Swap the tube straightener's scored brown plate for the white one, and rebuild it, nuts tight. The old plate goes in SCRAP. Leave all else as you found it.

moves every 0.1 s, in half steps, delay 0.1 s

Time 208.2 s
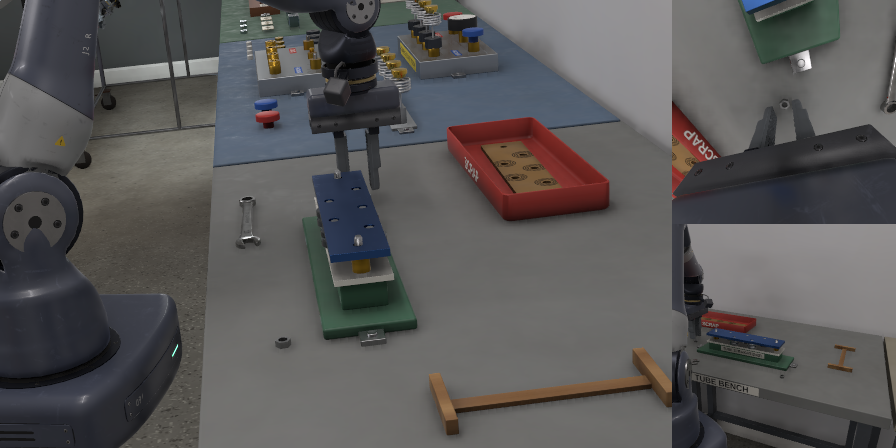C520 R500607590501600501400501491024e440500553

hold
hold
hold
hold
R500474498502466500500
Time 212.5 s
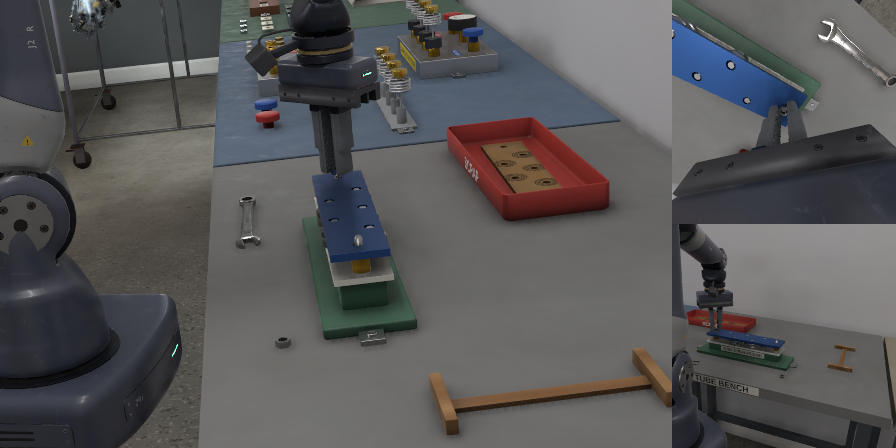C520 R494591561501600501428501570012e421493537

R500504500502608502500
R500504500502608502500
R500504500502608500500
R498504500500608500500
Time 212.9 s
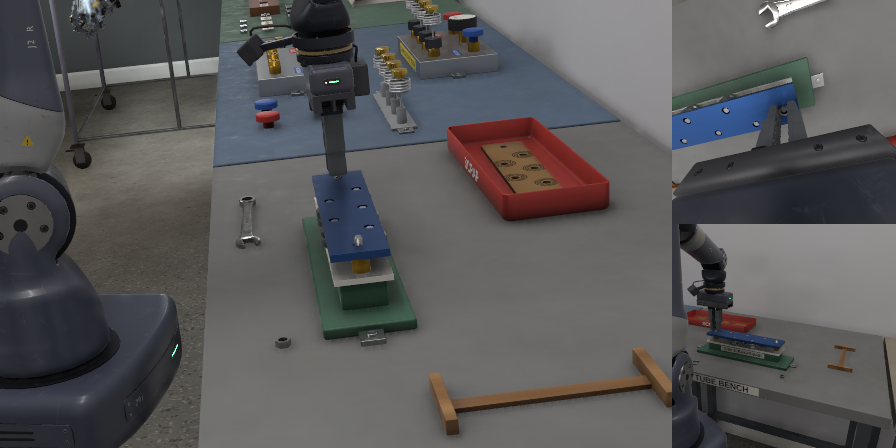C520 R494591561501600501499499600012e422494537

R498504500502608500500
R498504500502606502500
R500504500502606502500
R500504500502606502500
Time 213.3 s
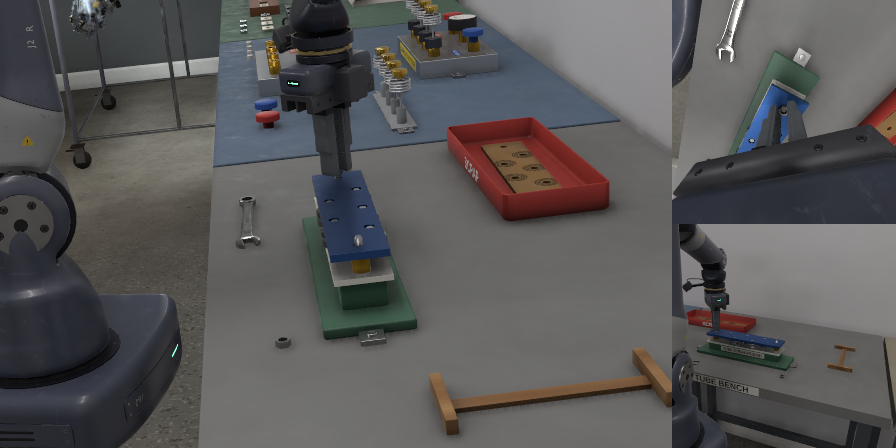C520 R494591561502600501571498571012e421493537

R500504500500608500500
R500504500500606500500
R500504500502608500500
R500504500502608500500
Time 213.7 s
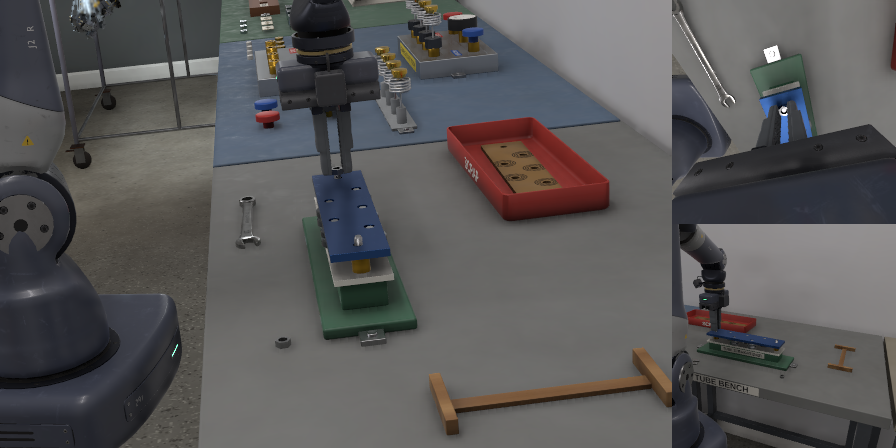C520 R494591561501600500600499500012e422494537

R500504500502608500500
R500504500502608500500
R500504500502600500500
R500502500500564502500
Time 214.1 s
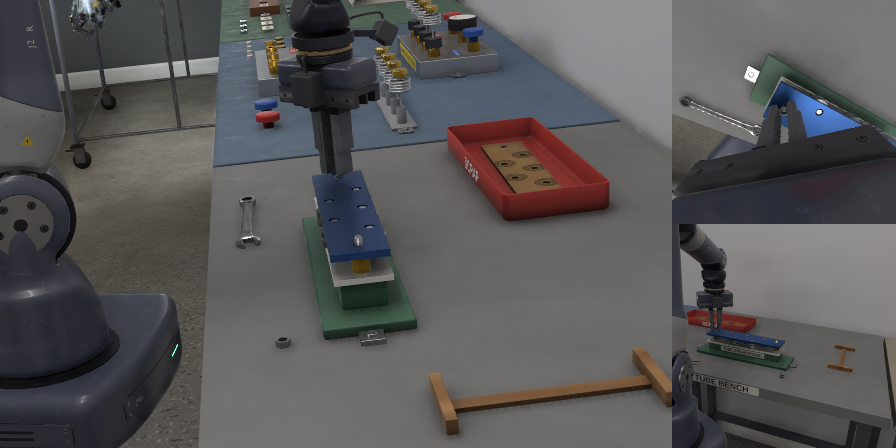C520 R494591561502600501570499428012e421493537

hold
R500502500502504500500
hold
hold
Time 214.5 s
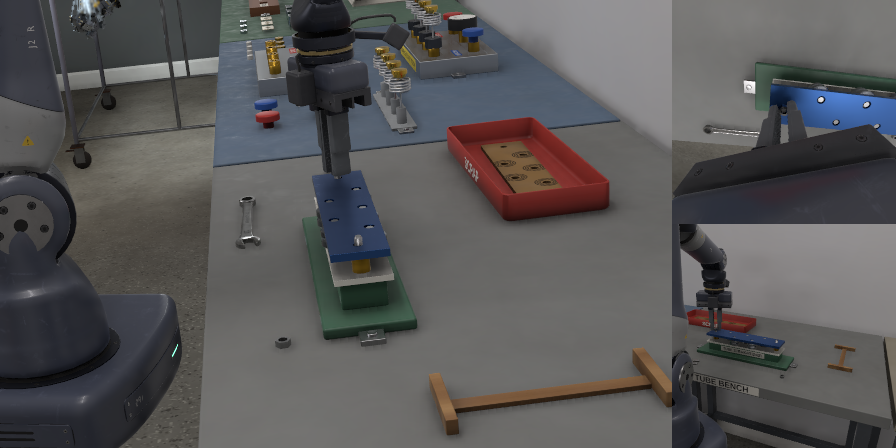C520 R494591561501600500547500412012e422494537

R500502500500500500510
R500502500500500500507
hold
hold
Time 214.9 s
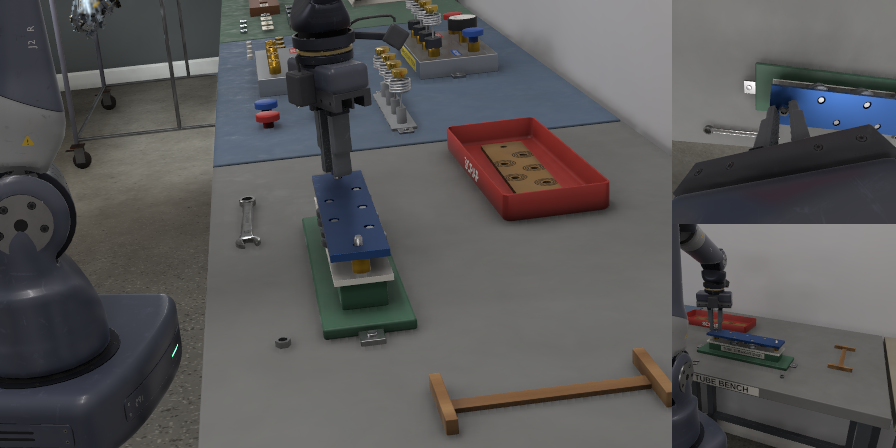C520 R494591562501600500547500412021e422494537

R498500498
hold
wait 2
R500498500500456500500
R500498500500412500500
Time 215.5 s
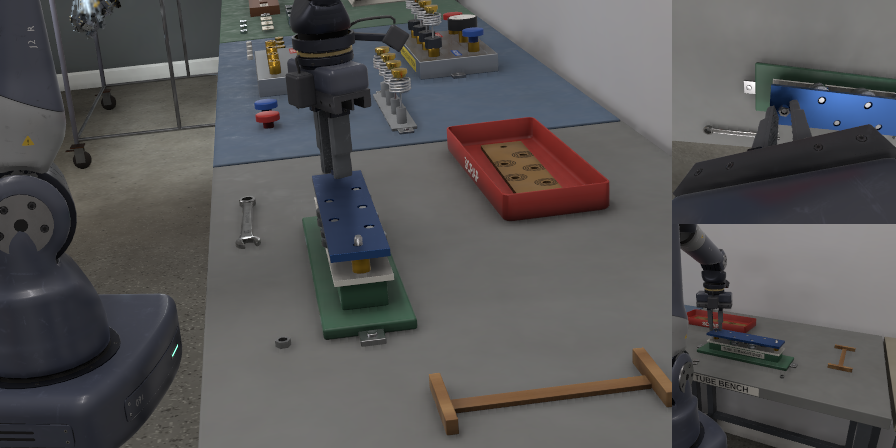C520 R494591561501600501547500412019e422494537

R500500498500394500500
R498500498500392498500
R498500498500392498500
R500498498500392500500
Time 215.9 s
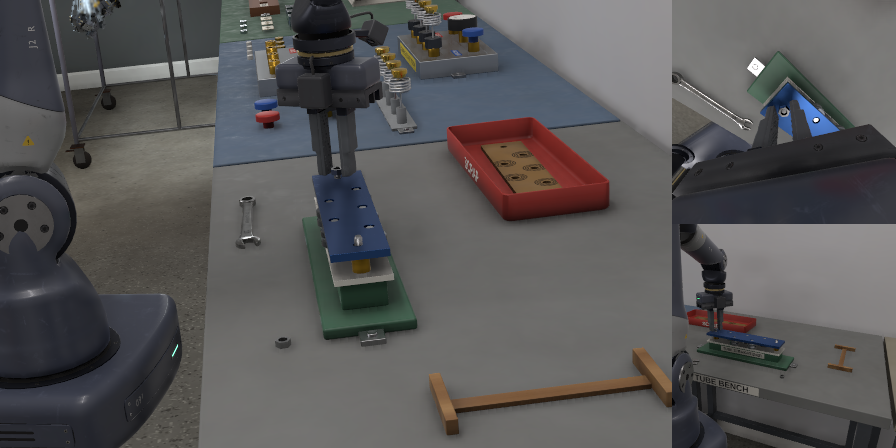C520 R494591562501600501594499465019e422494537

R500498498498394500500
R500500500498394498500
R498500500500392500500
R498498498500390500500
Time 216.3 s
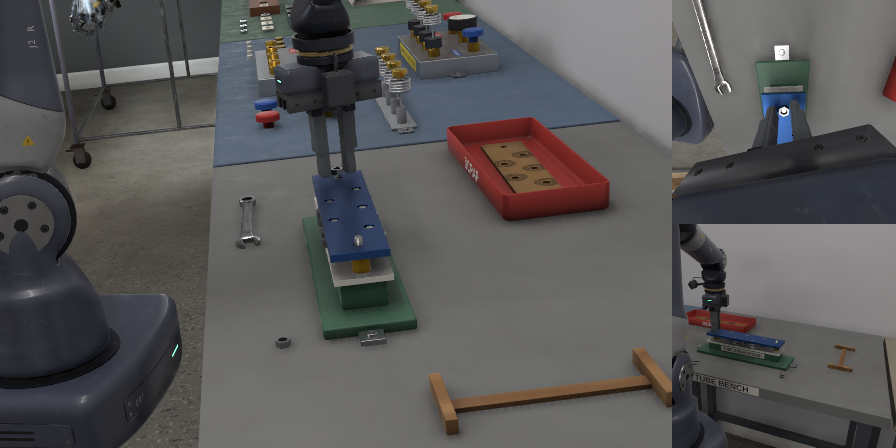C520 R494591562502600500590498543019e422494537

R500498498500394500500
R500500498500392500500
R500500500500394500500
R498498498500392498500
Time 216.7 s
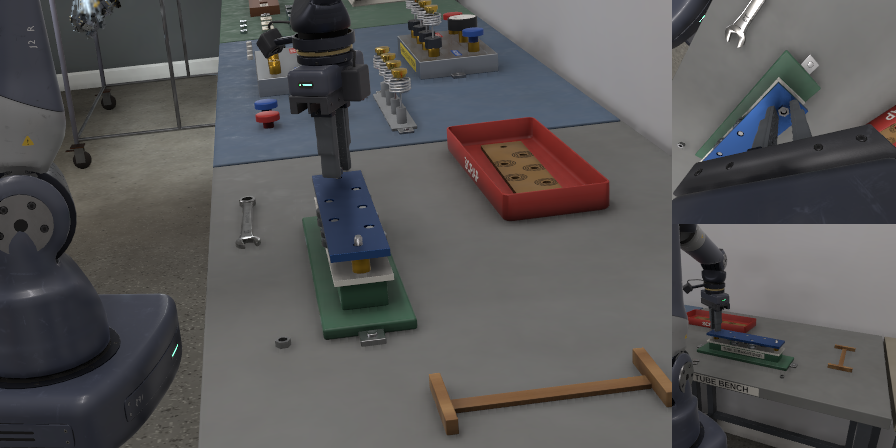C520 R494591561501600501531499595019e422494537

R498498498500392498500
R500500498498394500500
R500500500498392500500
R500498500500392500500
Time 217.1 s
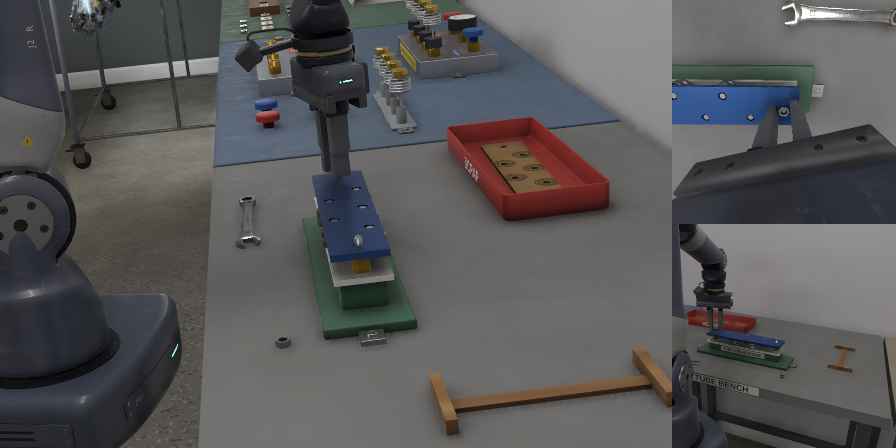C520 R494591561501600501453500588019e422494537

R498498498500392498500
R500500498500392498500
R498500498498390500500
R500498498498392500500
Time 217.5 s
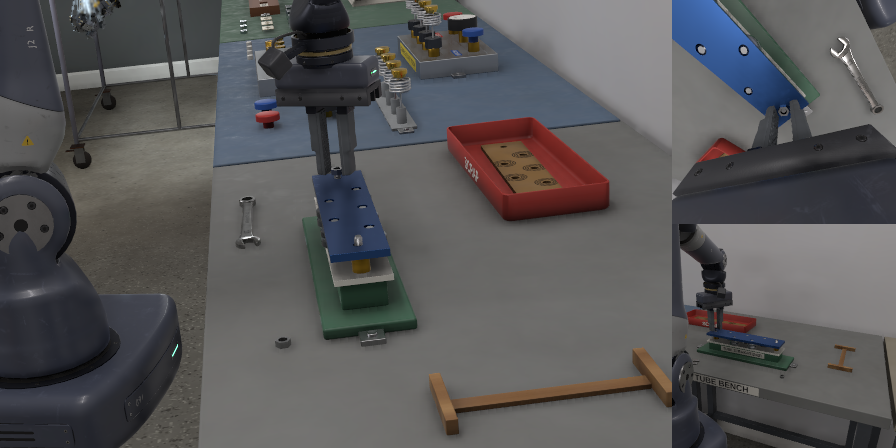C520 R494591561502600501404501527019e421493537

R500498500500392500500
R500500500500394500500
R498500498500392498500
R498498498500400498500
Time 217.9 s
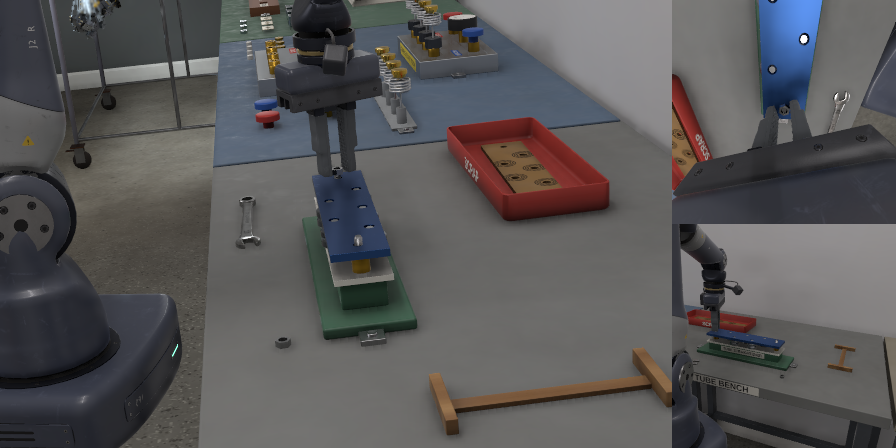C520 R494591562501600501414501449019e422494537

R498498498500436500500
R500500500500478500500
hold
R500498498500500500481
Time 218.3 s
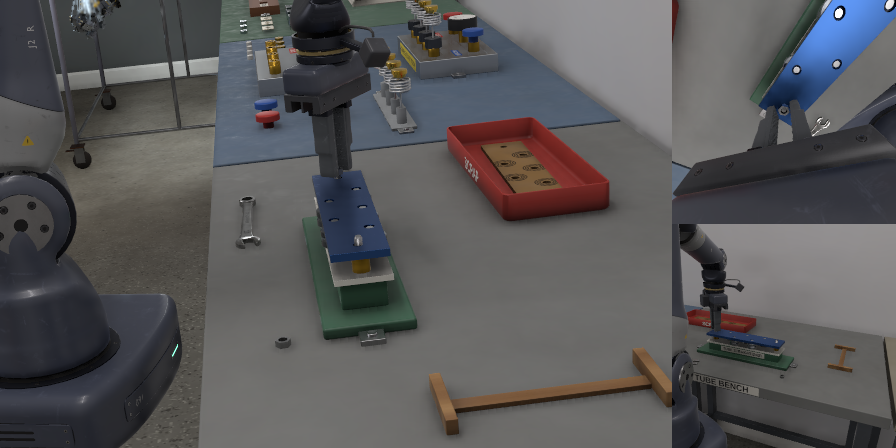C520 R494591562501600501447501415019e422493537

hold
hold
hold
hold
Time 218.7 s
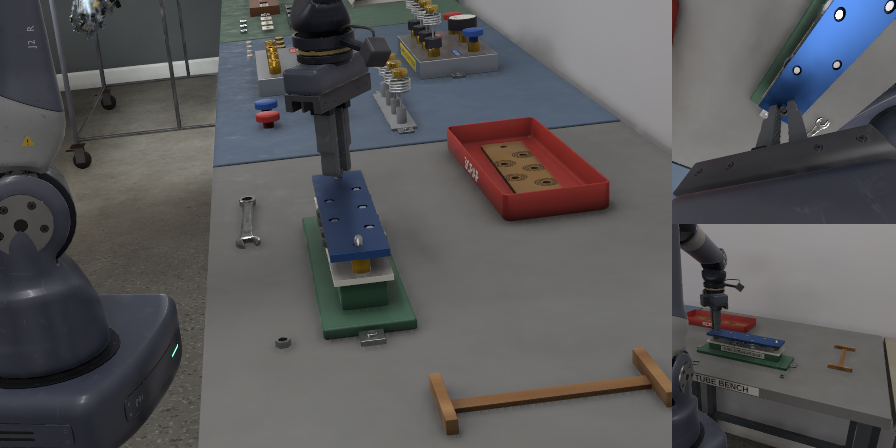C520 R494591561501600501447501415012e422494537

hold
R500500500500546500500
R500500500500590500500
R500500500502604500500
R500500500502606500500
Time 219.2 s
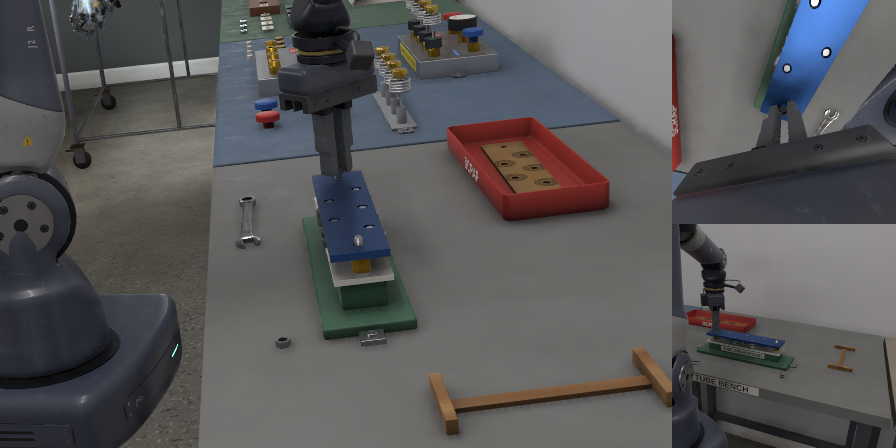C520 R494591561501600500422501437012e422494537

R500500500502610500500
R500500500500608500500
R500500500502608500500
R498500500502608500500
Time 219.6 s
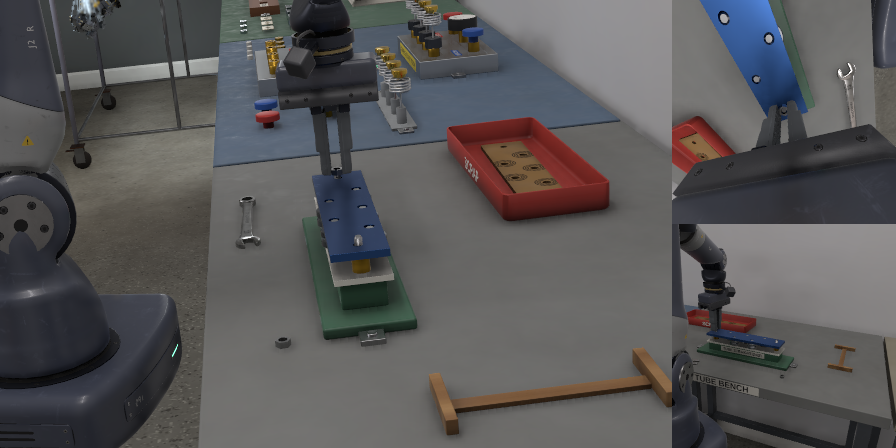C520 R494591561501600500401501512012e422494537

R498500500502608500500
R498500500502606502500
R498500500502610502500
R498500500502610500500
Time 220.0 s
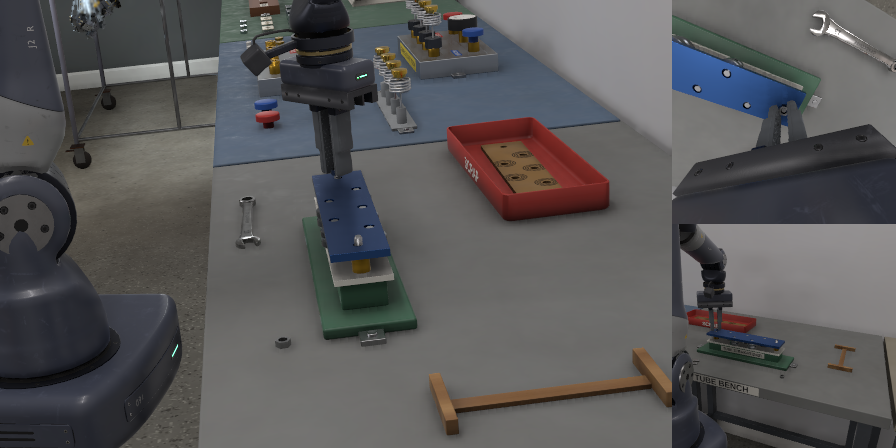C520 R494591561502600500439501579012e421493537

R498500500502606500500
R498500500502608502500
R498500500502606502500
R498500500502608500500
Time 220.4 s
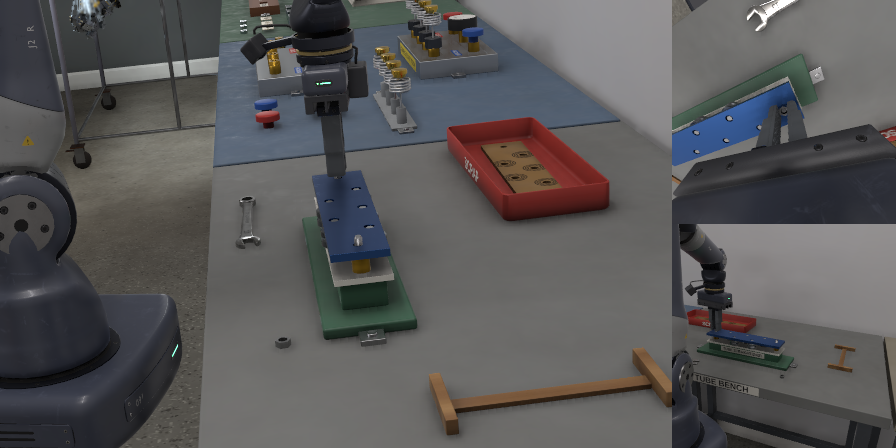C520 R494591561501600500515500599012e422494537

R500500500502610500500
R500500500502608500500
R498500500502608500500
R498500500502606500500
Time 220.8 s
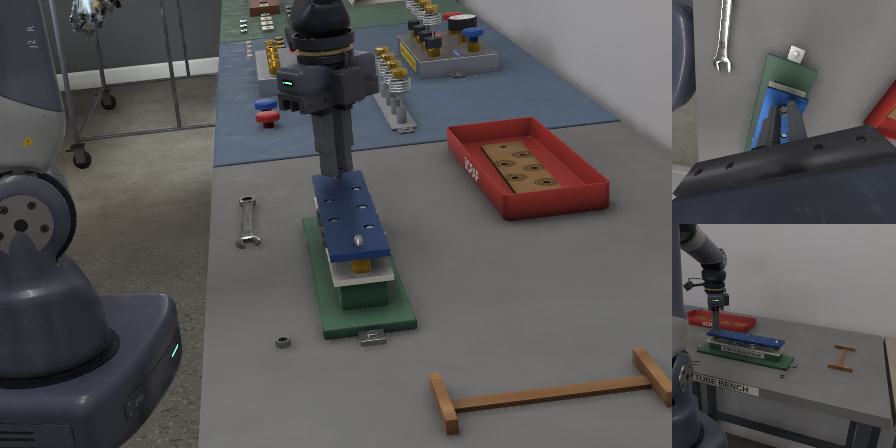C520 R494591561501600500582499557012e422494537

R498500500502608500500
R500500500502608500500
R500500500502608500500
R500500500502608500500
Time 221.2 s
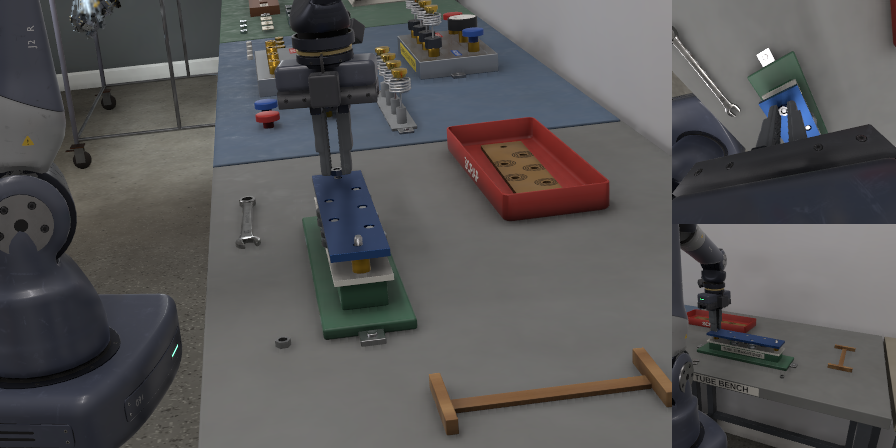C520 R494591561501600500598499481012e422493537

R500500500502606500500
R500500500502600500510
R500500500502564500507
R498500500500522500500
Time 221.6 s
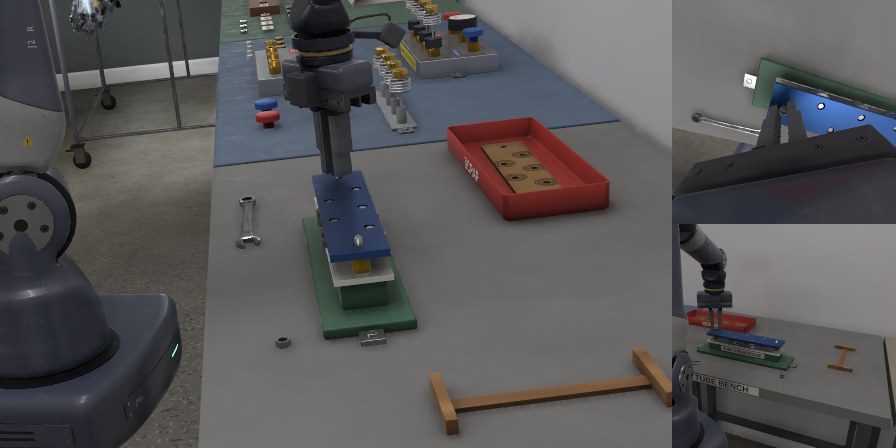C520 R494591561502600501556500417015e421493537

hold
hold
hold
R500498498500456500500
